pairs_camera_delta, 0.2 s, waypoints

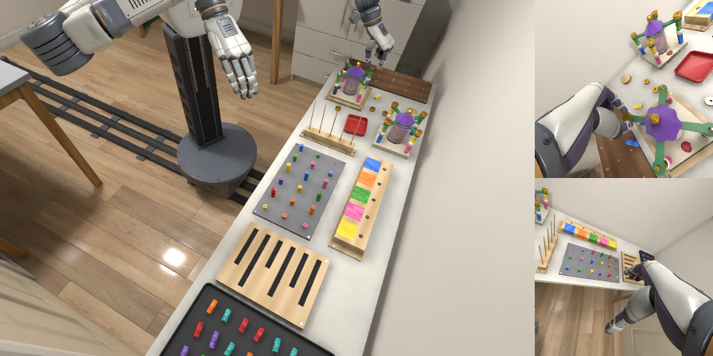R -70 -242 696, -4 58 81, 61 66 -44, 96, tips 15 -12 123, 21 106 124, 4 106 125, -13 107 122, -28 104 102. L 383 -410 1046, -4 58 81, -79 -52 33, 6, tips 15 -33 124, 16 -63 125, 7 -45 63, -10 -42 56, -22 -42 51. Base. Camera 1517, 4 -58 -81

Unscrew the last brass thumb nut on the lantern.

R: position x=+0 y=+0 z=+0 | L: position x=+2 y=+0 z=+0 rotation rx=+1.3 ry=-14.9 rz=-21.4 grip=-6 thumb thumb_x=+2 thumb_y=-18 thumb_z=-6 index index_x=+2 index_y=+16 index_z=-6 middle middle_x=+0 middle_y=+0 middle_z=+0 ring ring_x=+0 ring_y=+0 ring_z=+0 little little_x=+0 little_y=+0 little_z=+0 | base forward=+0 left=+0 turn_left=+0.0
